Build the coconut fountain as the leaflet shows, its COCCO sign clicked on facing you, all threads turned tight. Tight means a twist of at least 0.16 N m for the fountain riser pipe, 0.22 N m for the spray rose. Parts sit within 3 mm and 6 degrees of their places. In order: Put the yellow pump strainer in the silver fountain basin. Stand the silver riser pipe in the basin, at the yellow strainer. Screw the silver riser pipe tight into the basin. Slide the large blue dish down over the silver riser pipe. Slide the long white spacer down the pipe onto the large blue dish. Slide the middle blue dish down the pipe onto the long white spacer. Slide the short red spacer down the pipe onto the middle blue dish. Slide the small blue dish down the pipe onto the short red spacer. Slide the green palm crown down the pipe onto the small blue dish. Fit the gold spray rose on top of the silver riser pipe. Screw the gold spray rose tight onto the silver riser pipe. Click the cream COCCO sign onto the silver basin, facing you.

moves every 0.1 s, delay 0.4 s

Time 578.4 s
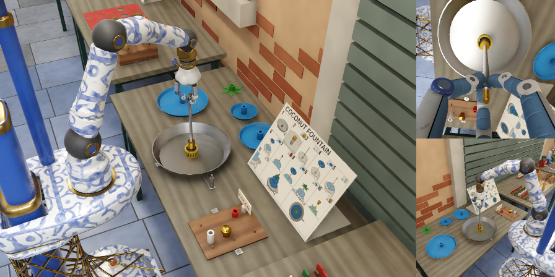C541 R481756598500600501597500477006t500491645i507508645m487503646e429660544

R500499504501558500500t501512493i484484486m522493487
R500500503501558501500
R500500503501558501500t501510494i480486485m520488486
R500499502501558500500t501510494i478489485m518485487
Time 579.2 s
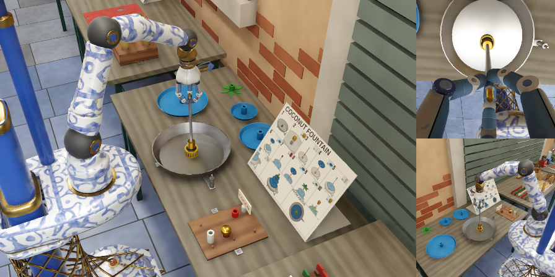C541 R481756599500600500462501408003t500495644i510495642m496513645e424660550

R499498499500514500500t500510494i485504494e479510524
Rt500511494i483504493m511486491
Rt500510494i483502492m515491489
Rm516491489
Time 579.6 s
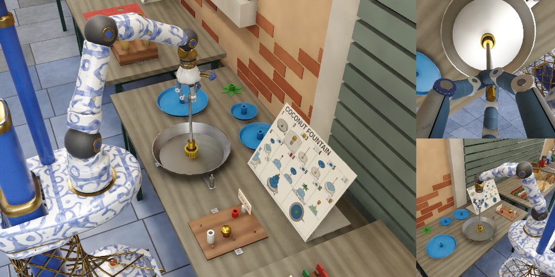C541 R482756599500600500422500438002t500495643i508493641m496510645e417663559

R498500498t500491503i504511504m494503502
R498499498t500486503i508514504m489505502
Re497501502
Ri506514503m493504501
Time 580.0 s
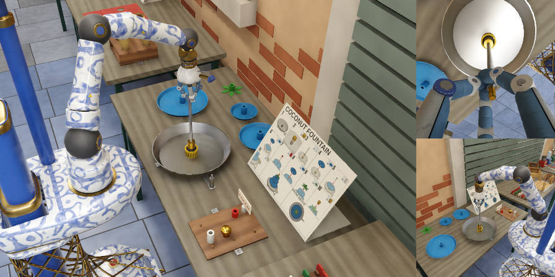C541 R482756599500600501417500444000t500495644i509493642m494504644e415664561

R499500500t500498500i502510501
Ri500508501
R500499500500497500500i498503500
R500500500500485500500i498499500
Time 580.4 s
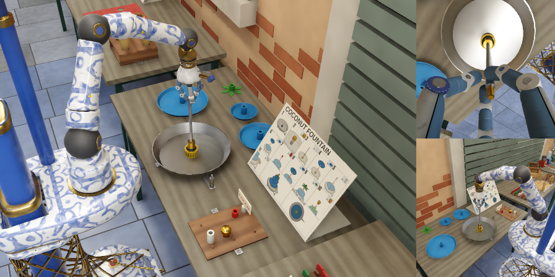C541 R482755598500600500417500444019t500482647i518503646m485508646e414665562

R500500500500469500500
R500500500500455499500
R500499500500447499500
R499499500499444500500
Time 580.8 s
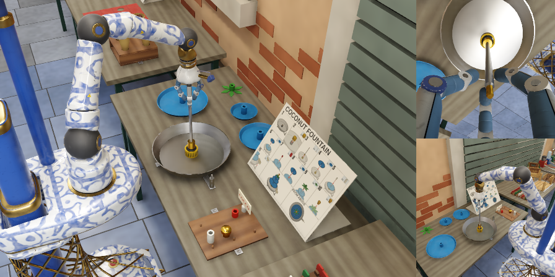C541 R481755599500600500420500440023t500481646i517512647m483509647e415664561

R499500500499443500500
R499500500500443500500
R500500499500443500500
R500500499500442500500
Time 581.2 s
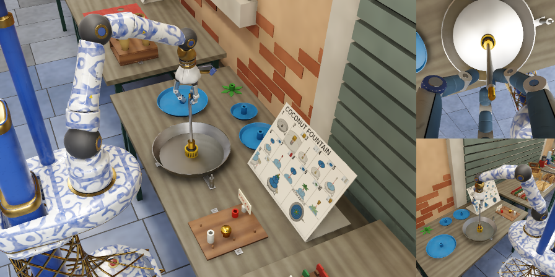C541 R481755599500600500476501403022t500481646i517510647m483509647e418662557

R500500499500442500500
R500500499500443500500
R500500500500443499500
R500500500500443500500
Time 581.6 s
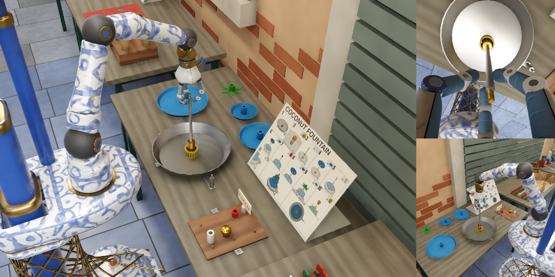C541 R481756599500600500558500419022t500481646i517510647m483509647e421661553

R500499500500443500500m501500500
R501500500500443500500
R500500500500442500500
R500500500499442500500e504500498
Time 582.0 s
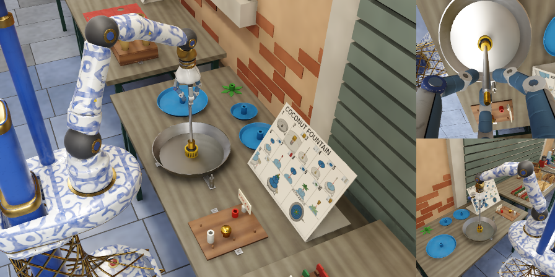C541 R481756598500600501600500502022t500481646i517510647m483509647e424660549

R500500500500443499500
R500500500500443499500
R500500499499443500500
R500500500499443500500
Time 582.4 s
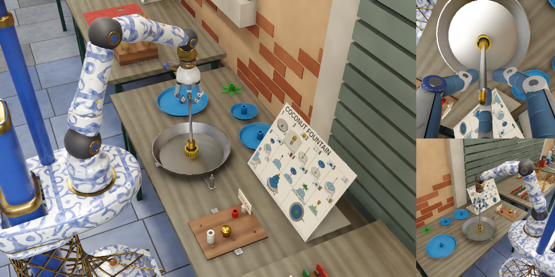C541 R481755598499600501571500571021t500481646i517510647m484509647e427660547

R500500501500442500500
R500499500500442499500
R500500500500443499500
R500500500499443500500
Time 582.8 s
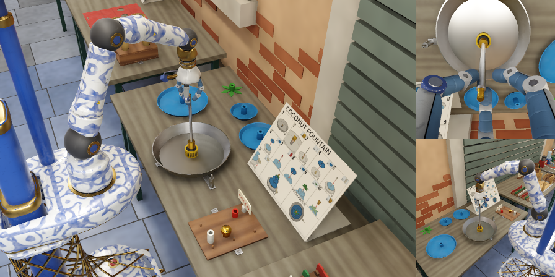C541 R481756598499600500482500598021t500481646i517510647m484509647e429660545

R500500500499443500500
R501500500500443500500
R500500499500444499500
R500500500500451499500
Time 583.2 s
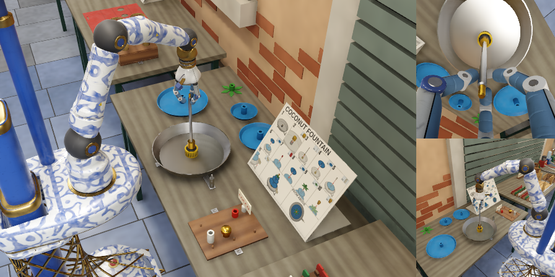C541 R481756599499600500413500550022t500481647i517510647m484509647e432660543

R500500500500461500500e501500498
R500500500500478500500
R500499500500492500500
hold
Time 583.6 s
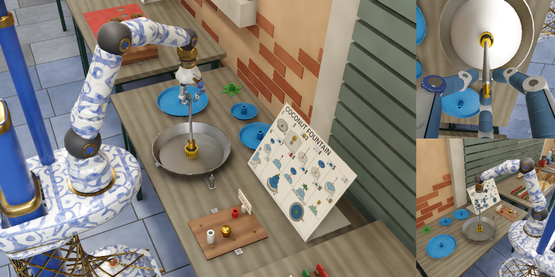C541 R481756598500600500402500479022t500481647i517510647m484509647e434660540

R500500500
Rt500503500i497498500m502499500
Rt500505500i495497500m504497500
Ri499500500
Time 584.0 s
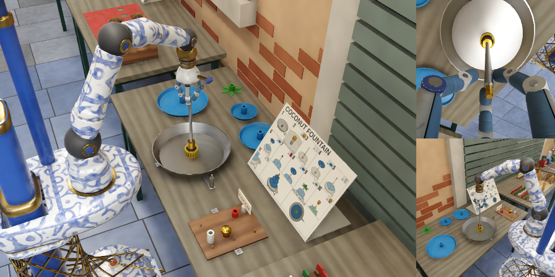C541 R481756598500600500412500453022t500481647i517510647m484509647e434660540

Rt500505500m504497500
Rt500505500m505498500
Rt500505500m505498500
Rt500505500m505498500
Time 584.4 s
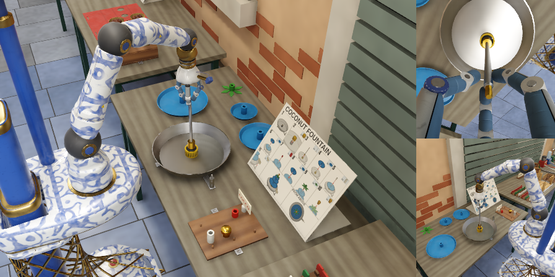C541 R481756598500600500412500453015t500486647i515509647m487507647e434660540

Rt500500499m505497500
Rt500499500m505497500
Rt500508496i489493495m509494494
Rt500517492i480488488m517490486
